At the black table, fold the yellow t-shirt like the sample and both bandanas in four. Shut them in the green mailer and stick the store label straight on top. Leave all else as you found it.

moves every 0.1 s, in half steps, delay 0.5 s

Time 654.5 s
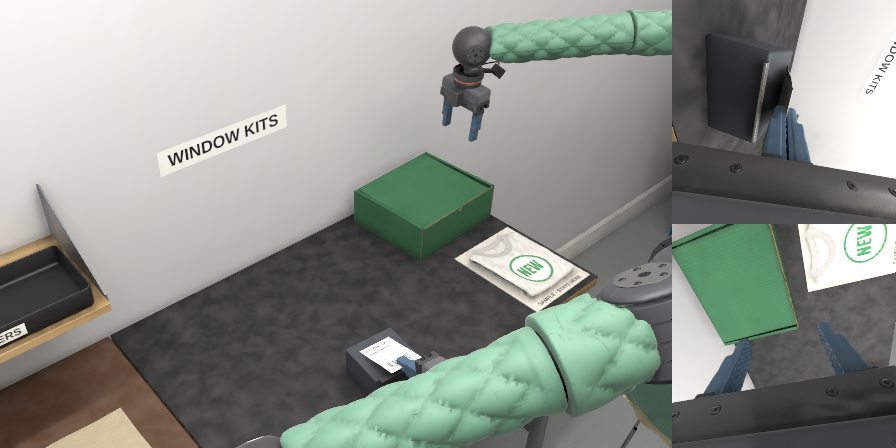C536 R569720639496600505564507424075e698656631 L529778512446527580485404522000e477707390

L499476502
L499474502504500501500
L499472502504500501500
L501474503503500503500
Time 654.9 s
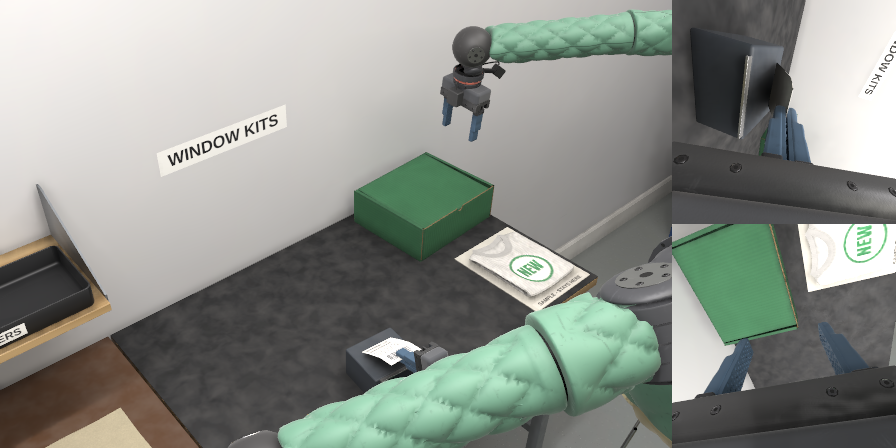C536 R569720639496600505564507424075e698656631 L528774513446528579484404523000e477704390

L501474503
L502478501501500503500
L502482501
L503490499502500501500
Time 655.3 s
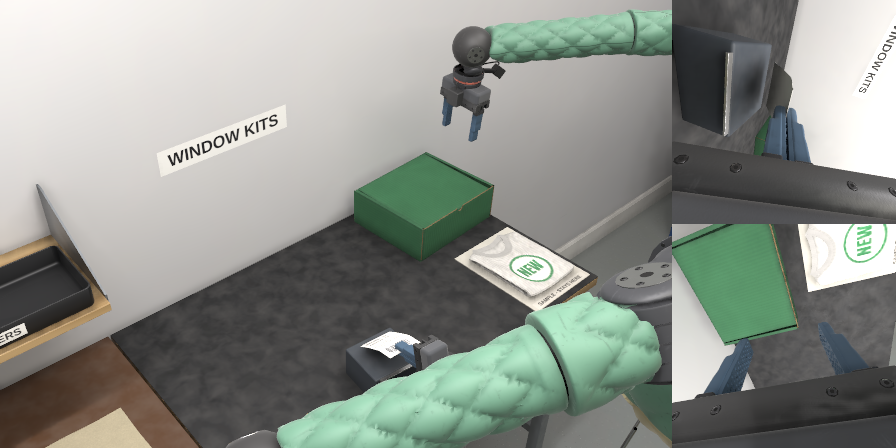C536 R569720639496600505564507424075e698656631 L528769513446526580485403521000e476703389

hold
L503498499
hold
L504498501e495496515
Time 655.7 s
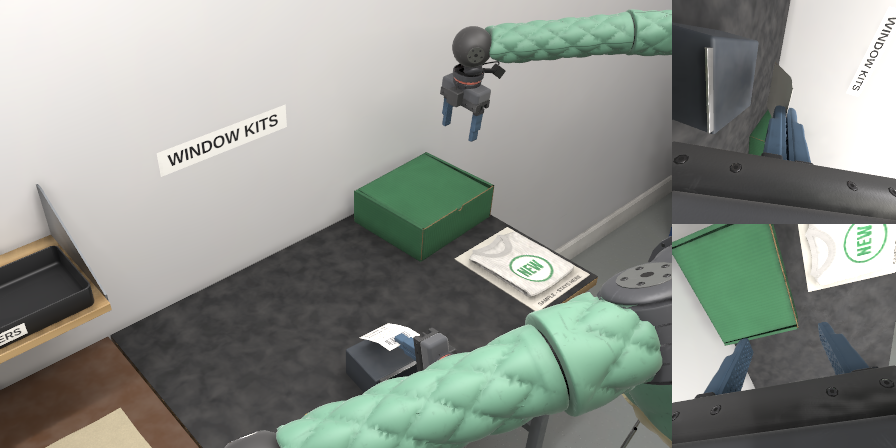C536 R569720639496600505564507424075e698656631 L527765514445525580486403520000e476702388

R501500503500502500500 L508494513
R498502506501508498497 L511490529
R496504511499514497500 L518486546502498501500
R495506515499516497500 L521486558
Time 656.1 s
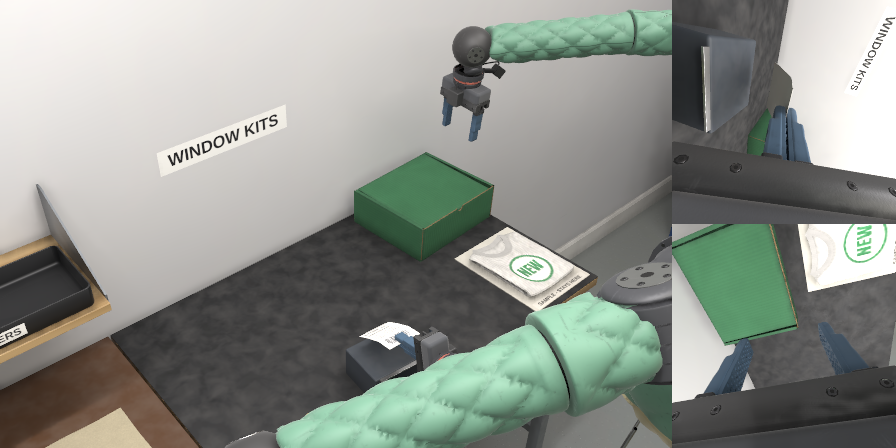C536 R569720639496600505564507424075e698656631 L527765514445524580486403520000e476702388

R494508517499518497500 L525484565501498503500e494524589
R493508515499518497495 L524482567501498503500e495520591
R495506515499518497500 L525482565501498503500e500520590
R495506515499518497497 L525484565502498501500e503522585
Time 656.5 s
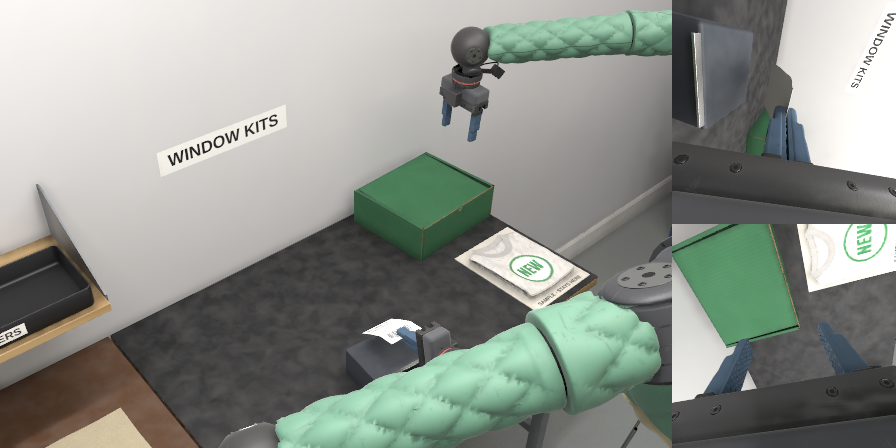C536 R568721641498600505559506419072e696656631 L530763520445523580486403519000e475704395

R493506515501518498500 L525484565502496501500e505522586
R493508515501518498497 L525486565e508518585
R493508515499518497500 L524486567501498503500
R495508515499520497497 L522490566501498503500
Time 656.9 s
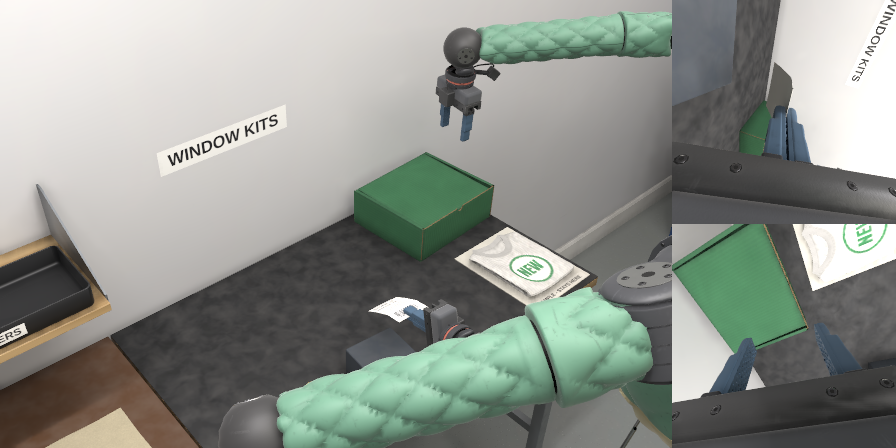C536 R566723644500600504548503413064e693657631 L534761534443522579487402518000e475708411

R493508515499520497500 L523490564502498501500
R493508515499518497497 L523492564502498501500e515514576
R492508512499518497500 L523492564e517512575
R492508512499518497500 L523496564501498503500e520512574
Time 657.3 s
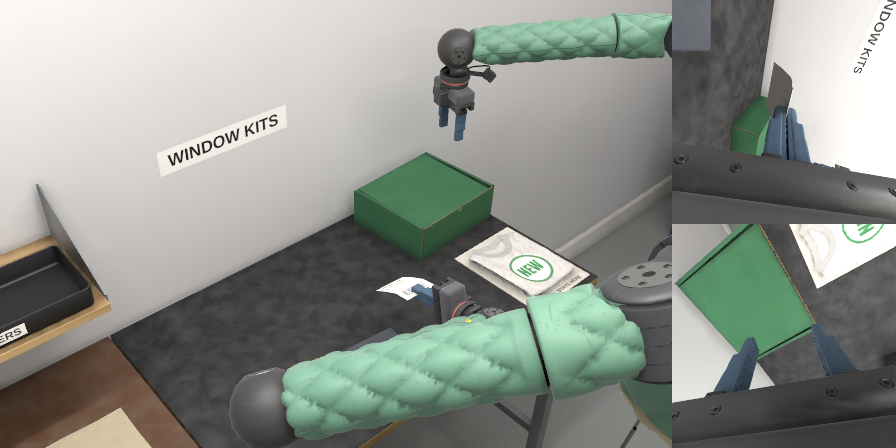C536 R565725648502600503538502408061e689658631 L538758547442521578488402517000e476713428

R492508512501518498500 L523496564502498501500e523514571
R494508513501516498497 L523496564502498501500e524514569
R492506510501516498500 L523496564502498501500e525512570
R492504510500516500500 L523498564501498503500e526512568
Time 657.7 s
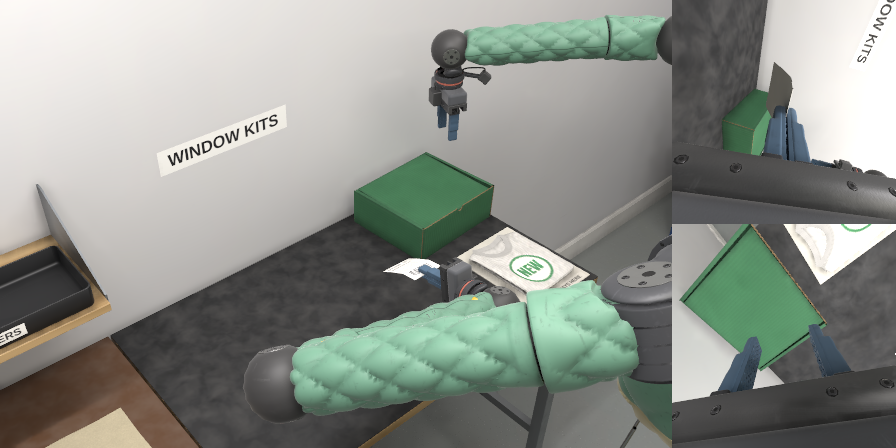C536 R563727651505600502525500403055e686659631 L543757560440520578488402516000e480716443

R492506510500518500500 L524498563502498501500e529512564
R494508511501518498497 L527498566502498501500e531512565
R492506510501516498500 L525496565e532510563
R493506508501516498500 L523498564e532510561
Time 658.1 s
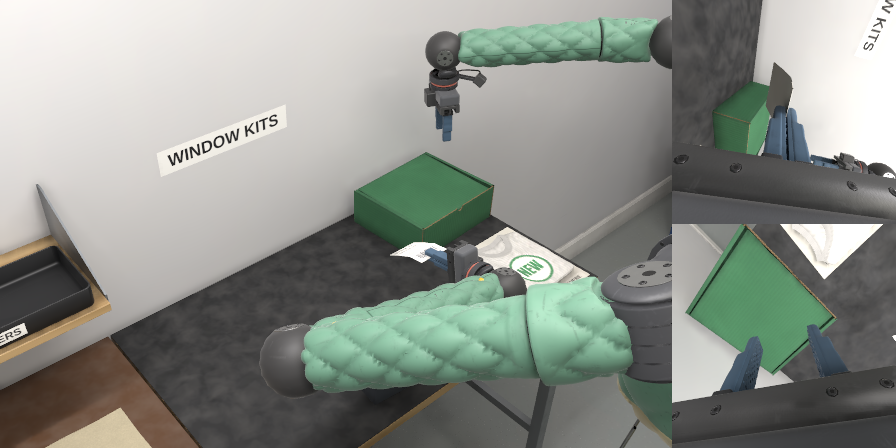C536 R561730655506600501512500401052e682660630 L548757576439518577489402514000e485719457

R492506510501518498500 L524498563502498501500e533508559
R492506510501518498497 L521496564
R492508510501516498500 L523496564502498501500
R492510510500516500500 L521498564
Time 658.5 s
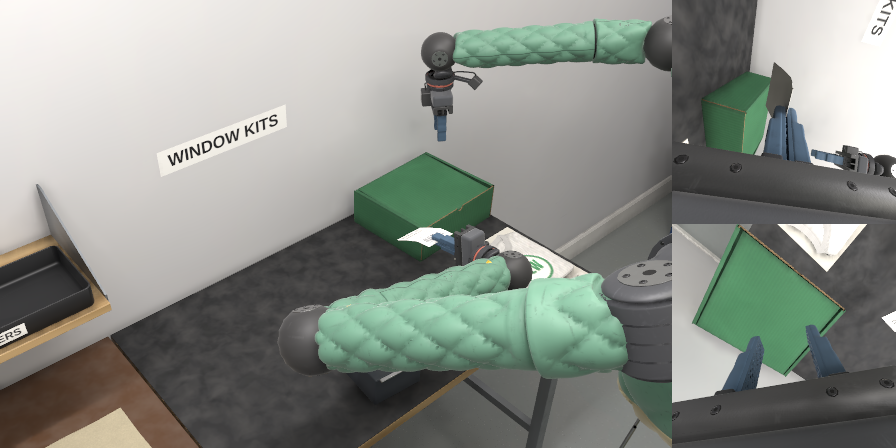C536 R560732658507600500499500400049e680661630 L553757591437517576489401513000e491721470

R491508510500518500500 L523498564501498503500e539504559
R491508510501518498497 L517498563e538500557
R491508510501516498500 L516498566502498501500e541502556
R490510511501516498500 L513498563
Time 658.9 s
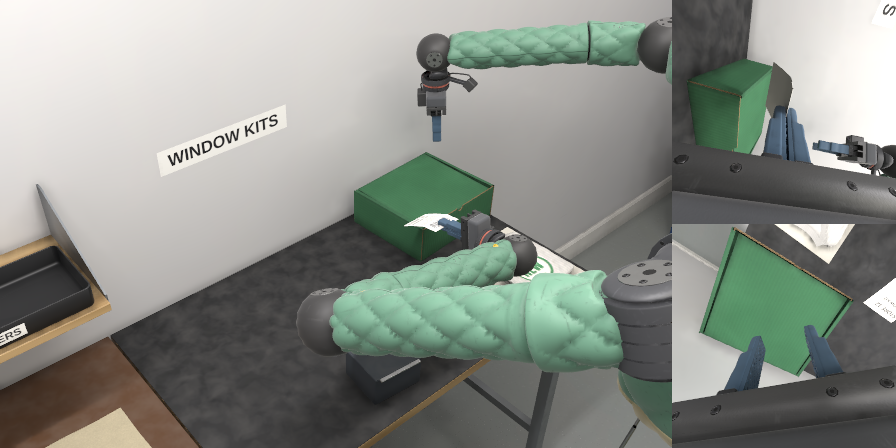C536 R558734660509600499488500401046e677662630 L557757603436516575489401512000e498723482

R490510511503516499500e456512492 L513496561502498501500
R489512513501518498496e459514489 L513498563
R489512513500520500500e457516490 L508500564
R489516515500522500500e455526489 L506500563500498500500
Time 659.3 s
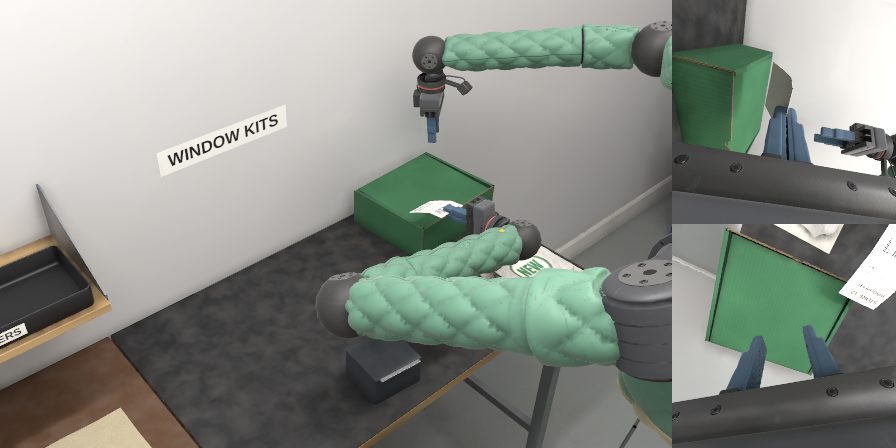C536 R556737663509600497476499403043e673664629 L562758617435515574490401511000e506723493

R487520515501526498500e449528487 L505502563
R486522516501528498495 L501504566
R483522520500530500500 L497506566
R485526520500530500500 L496510564500498500500e551498542
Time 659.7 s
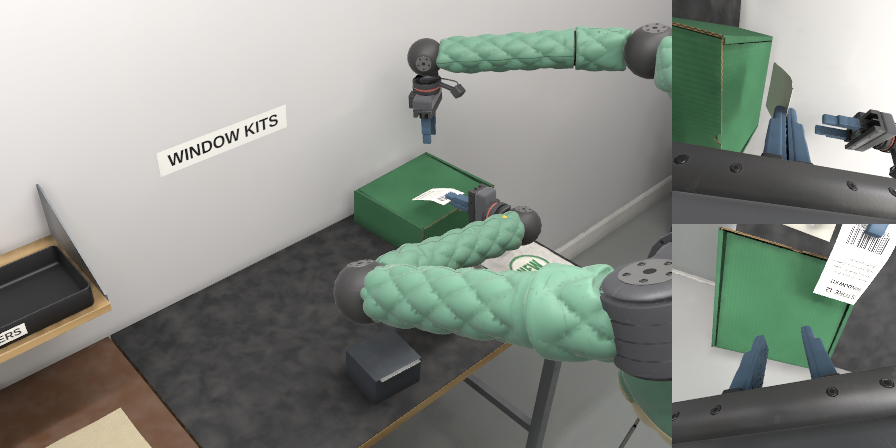C536 R554740666510599496464500407039e669665628 L564758631434514574491401510000e514723502

R485530520500530500500 L493514565e555498544
R484528518501528498497 L494512561e554500541
R487526515501524498500 L494512551500500500500e548504535
R489514509500516500500 L494508536e539504528
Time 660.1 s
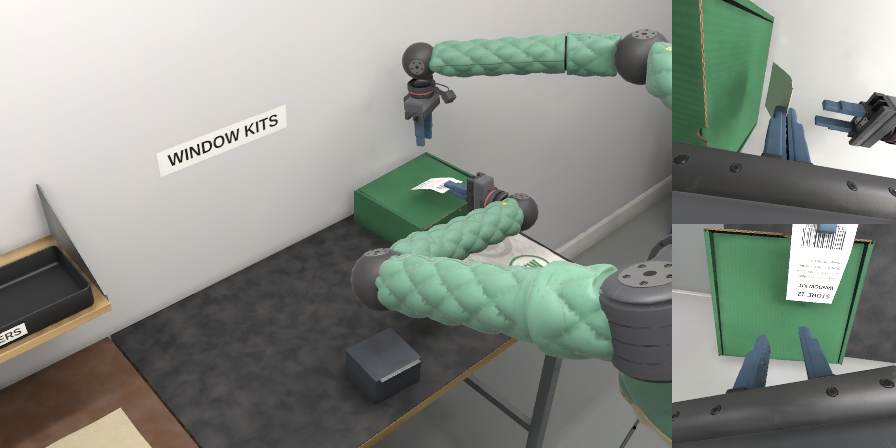C536 R551745671509599494446500416034e664668627 L564760645433514573491401510000e522724510

R497504503502508501500 L495502515
R501498498
L501496496
R499496496500500500500
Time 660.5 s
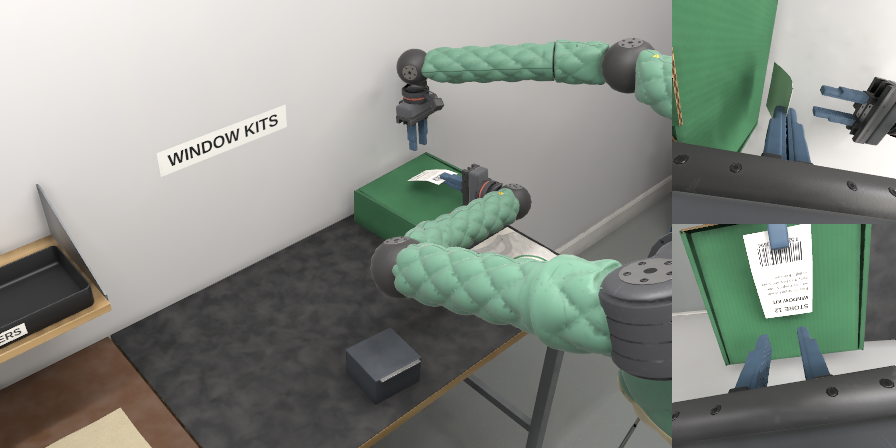C536 R548752675509599491430500428031e657672625 L563763659432514572491401510000e531723518

hold
hold
hold
L499496496
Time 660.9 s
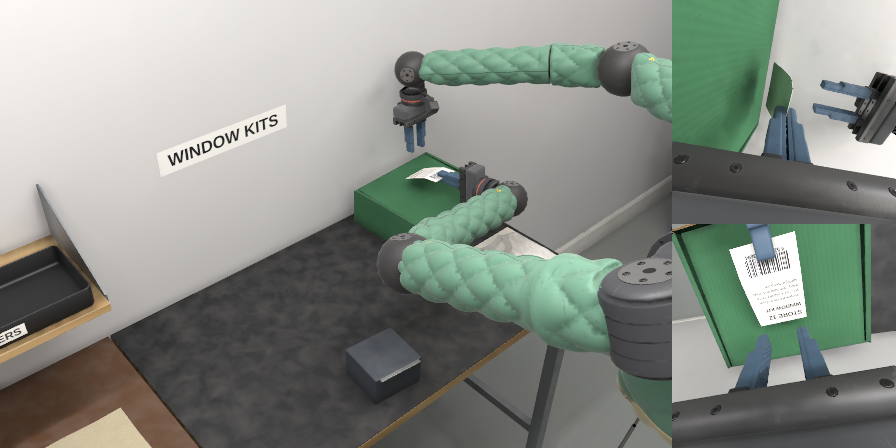C536 R548753676508599492428500431031e656673625 L563764661432514572491401510000e532723519

hold
hold
hold
R501500496 L497500497
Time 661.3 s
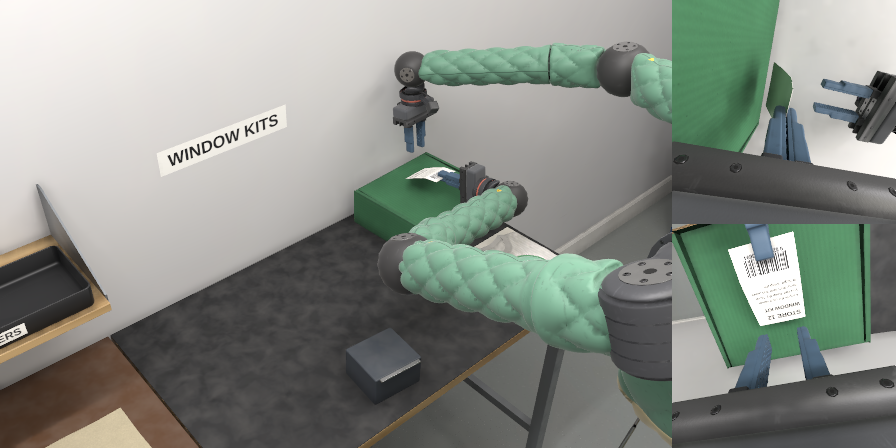C536 R548753676509599491428500431031e656673625 L563764661432514572491401510000e533723519

R499504496 L494504498
R499510496 L492508499
R497514495 L492510499
R497516495 L492512499
R497516495 L494512498501498498500
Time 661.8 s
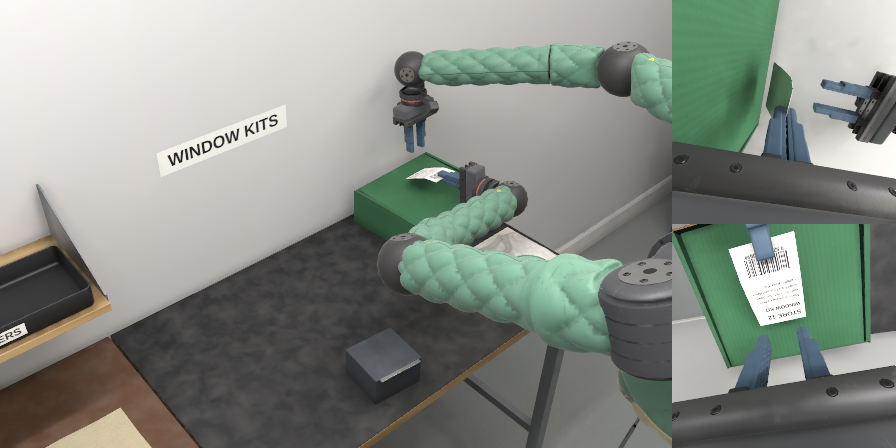C536 R548753676508599491428500431031e656673625 L563764661432514572491401510000e532723519

R499516496 L496512499
R500516494500502500500 L499510497499500497500
R500516494 L499510496495500496500
R499516496500500500500 L500510494493500496500
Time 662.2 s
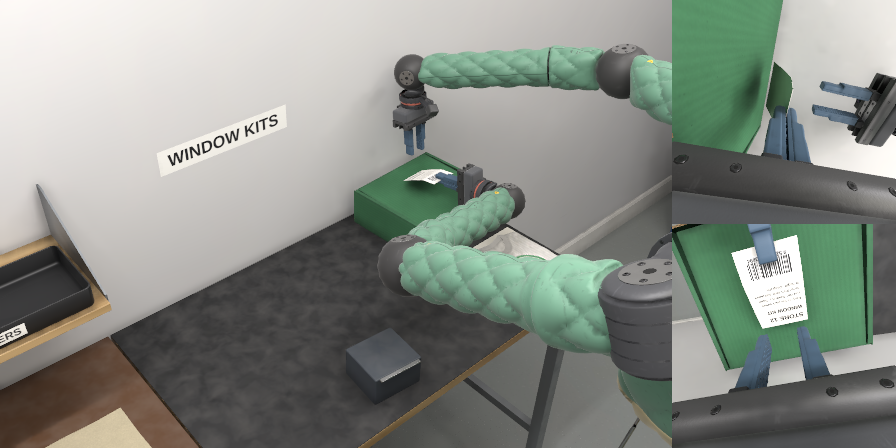C536 R547757676509599491428500431031e655675624 L561767662432514572491401510000e533724518

R501516496 L502510494496500494500
R501514496 L501508496496500494500
R501514498 L504508495494500494500
R501516498 L504508495494500494500
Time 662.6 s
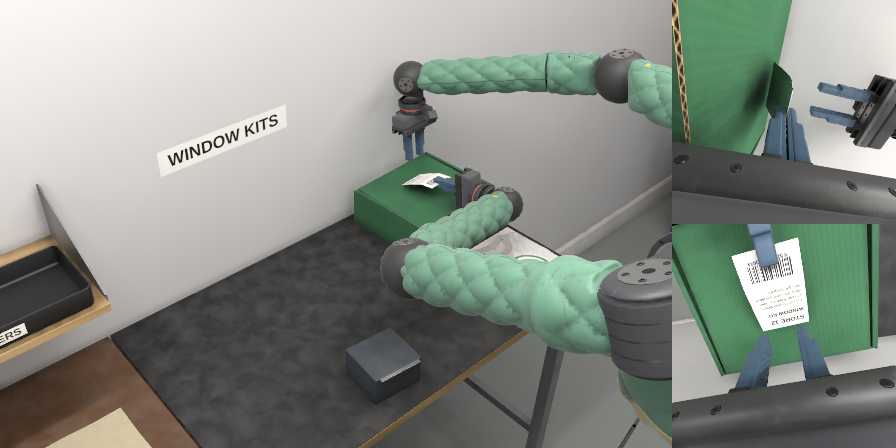C536 R547760676509599491427500432031e654678624 L560769662432515572489401511000e534725518

R501516496 L502508494494500494500
R501516496 L499506496494500494500e511498510
R501516496 L501504496494500494500
R501518496 L501504496494500494500
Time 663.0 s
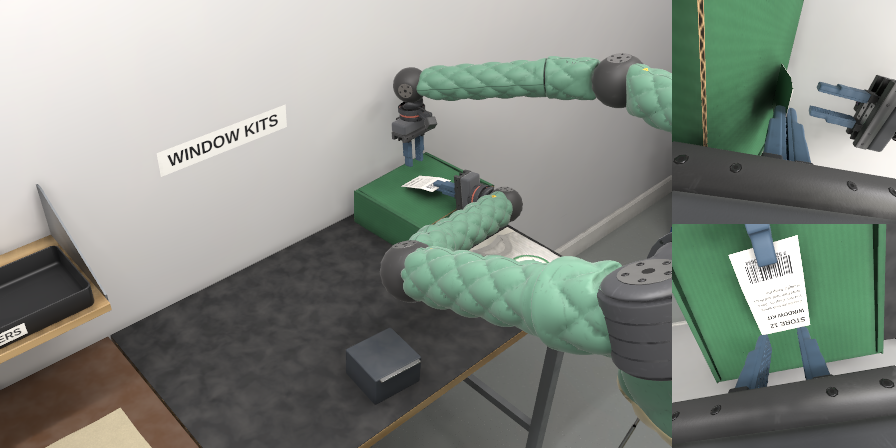C536 R547764676509599491427500431031e654680623 L560772661433521571485402515000e534726518

R499516496e462520481 L503506497492500493500
R499514496 L501504496492500493500
R501508498 L501502496496500494500
R501508496 L499502496497500495500
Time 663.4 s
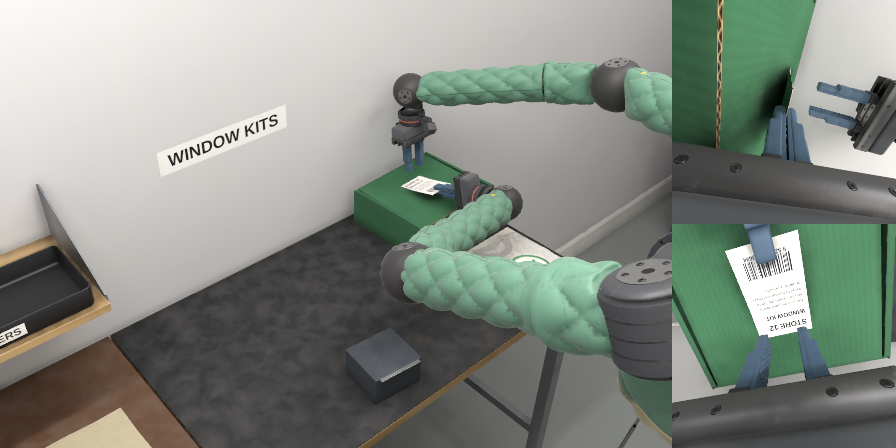C536 R547769676509599491427500431031e653683623 L561774661434528569481404520000e533726518

hold
hold
R501496498
hold
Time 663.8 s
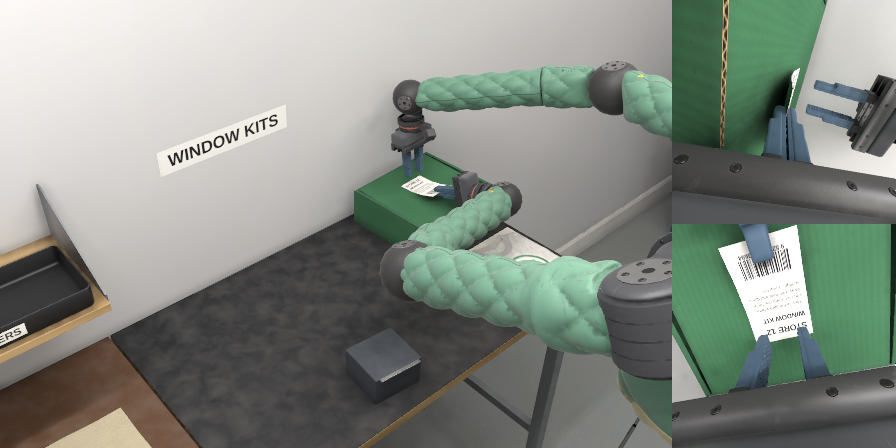C536 R547773676509599491427500431031e652684622 L561776661435534568477406525000e534726517

hold
R502500494501500503500
R503502492503500503500
R504506493507500504500
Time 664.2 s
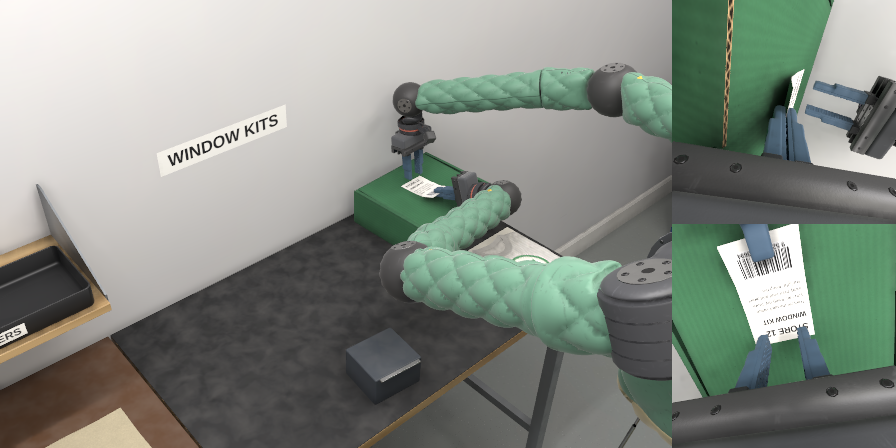C536 R547774676508599491427500431031e652684622 L561777661436536568475407526000e533726517

R504510493508500507500
R506512494508500509500
R504510493508500509500
R504508493506500506500
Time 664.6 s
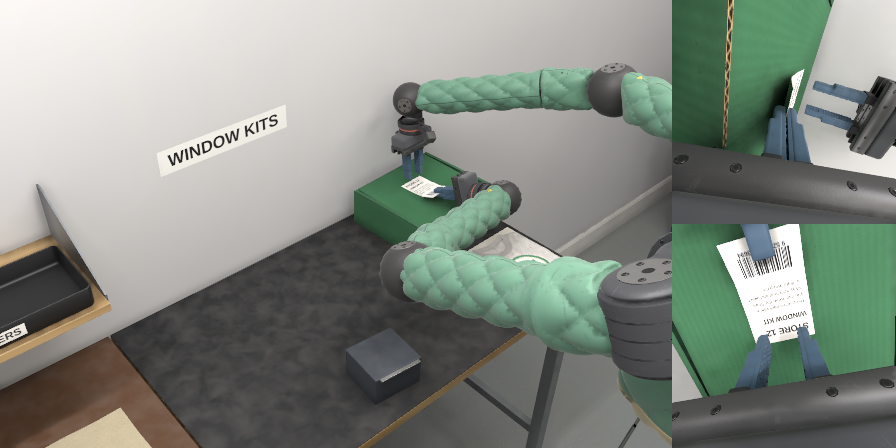C536 R547774676507599492427500431031e653685623 L561777661436536568475407526000e533726517

R503506492505500504500
hold
hold
hold
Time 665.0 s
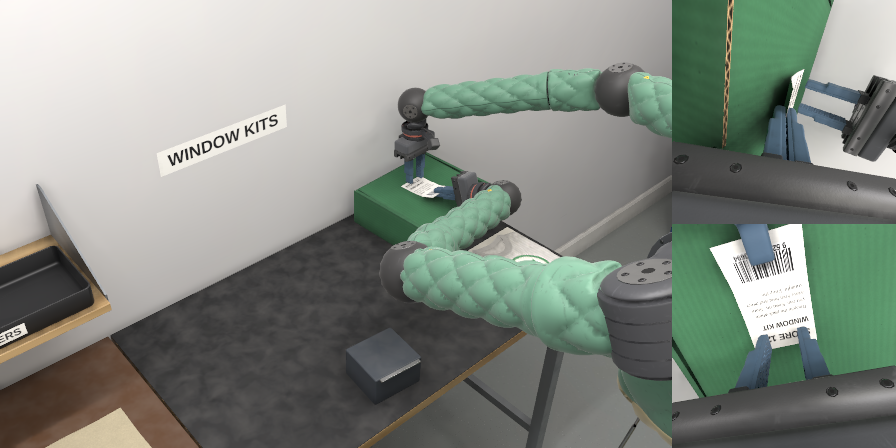C536 R548777675503600497428500431031e659685624 L561777661436536568475407526000e533726517

hold
hold
R501498498
R501500498
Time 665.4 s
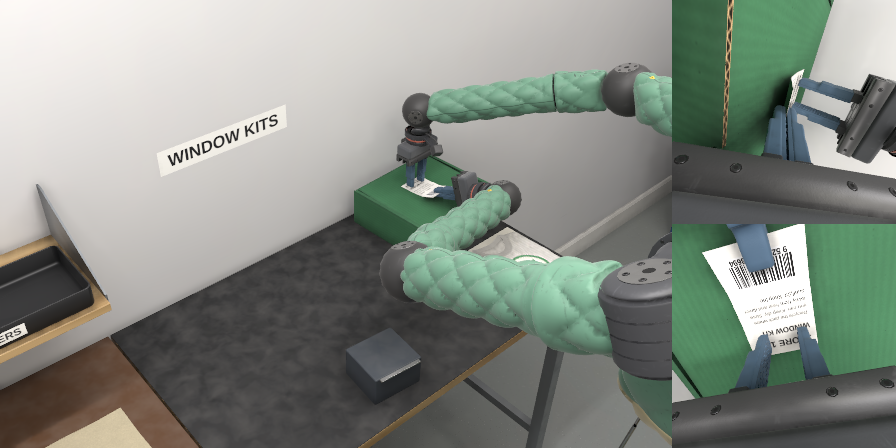C536 R548778674500600500427500431031e661686625 L561777661436536568475407526000e533726517

R499502496
R499504496
R501504496
R501504498
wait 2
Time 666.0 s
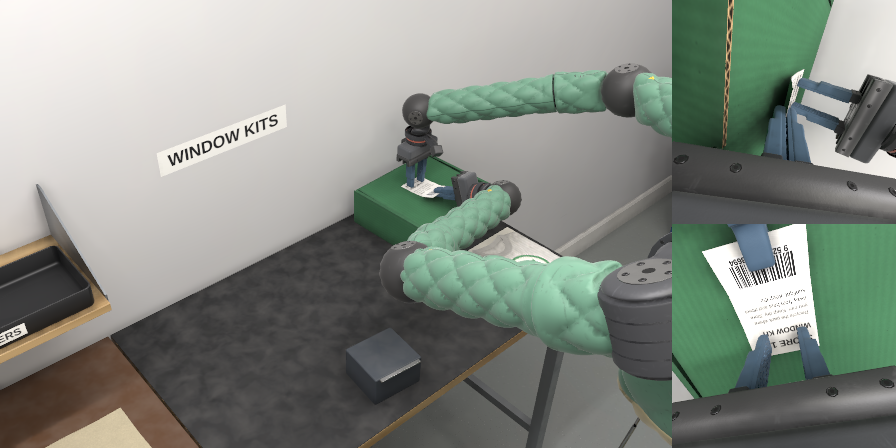C536 R548779674500600500427500431031e660686625 L561777661436536568475407526000e533726517

hold
hold
hold
hold
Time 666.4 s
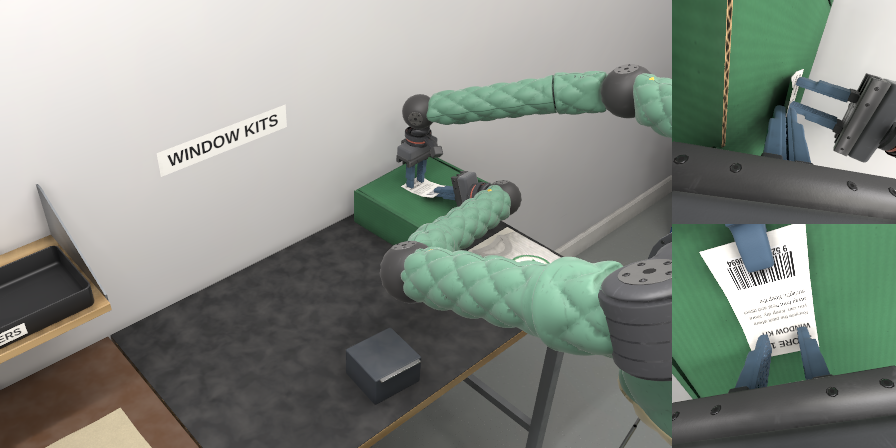C536 R548779674500600500427500431031e660686624 L561777661436536568475407526000e534726517

R501502498
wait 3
L499494497500500500510
L499492497500500500508
L498492499500500500511
hold
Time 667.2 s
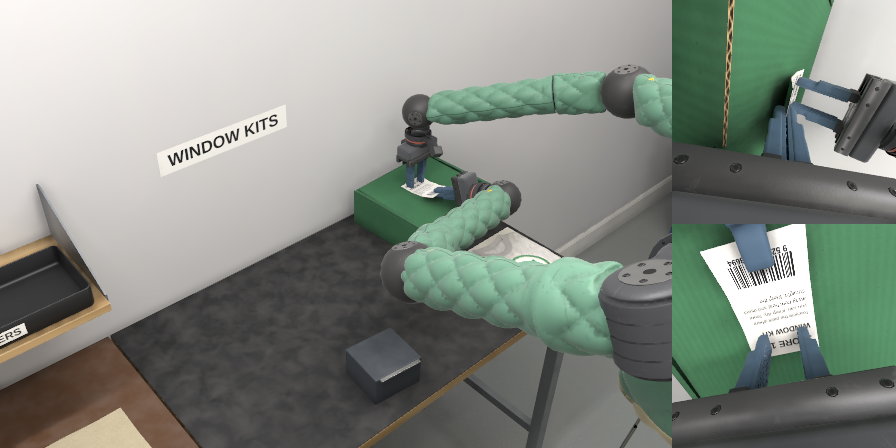C536 R548779674500600500427500431031e660686624 L561777661436536568475407526000e534726517

L499494497500500500508
L501492498
L501492496
L505494491
L509494486
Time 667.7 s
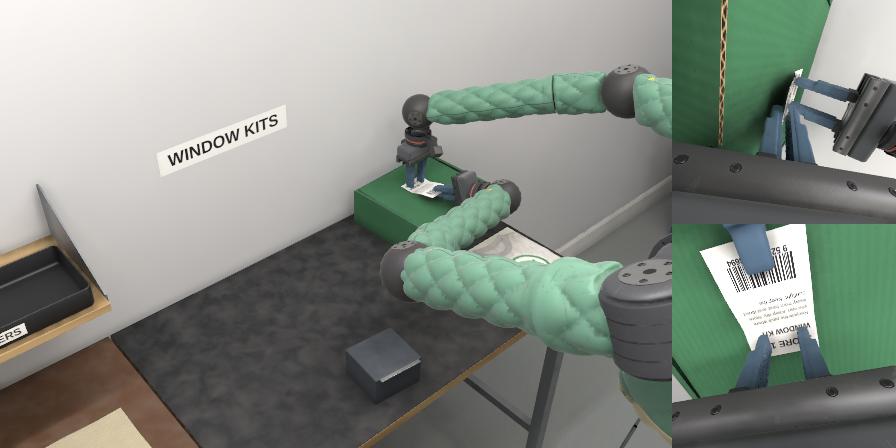C536 R548779674500600500427500431031e660686624 L561776661436536568475407526011e533726517

L514494484
L516494482
L515494482
L514492484
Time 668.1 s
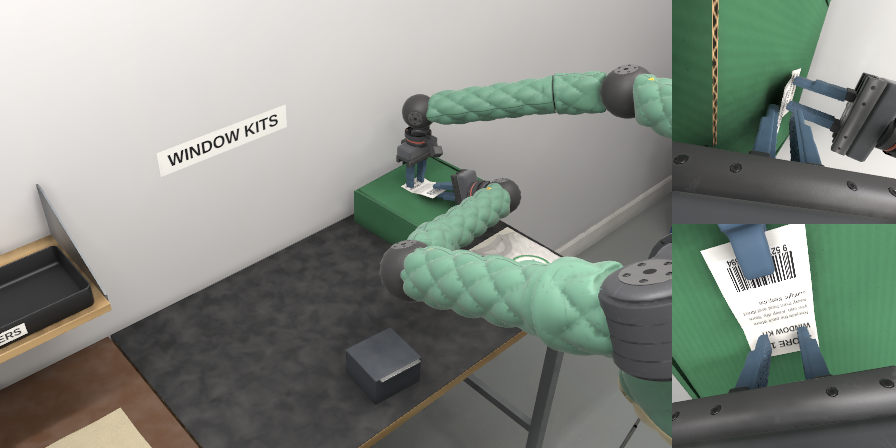C536 R548779674500600500427500431031e660686624 L561775661436536568475407526014e533726517

L512490483
L512490483
L511490485
L511490485e504498506
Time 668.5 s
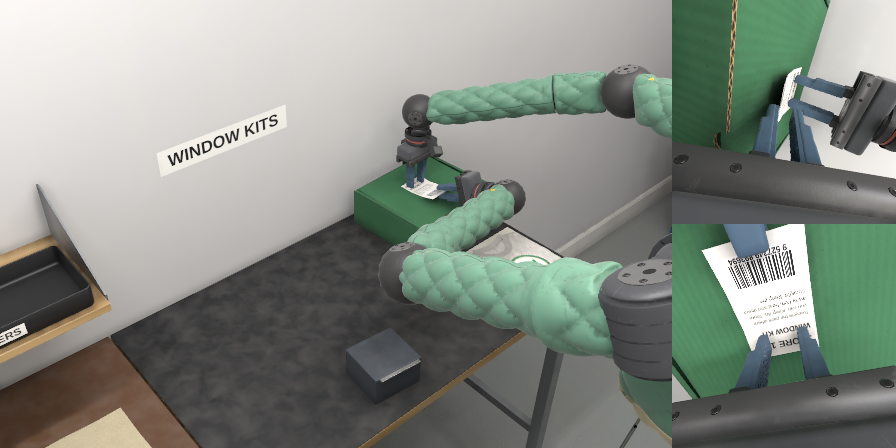C536 R548779674500600500427500431031e660686624 L564775657436536568475407526014e532727516

L513488485
L513488485
L511490487
L506492489
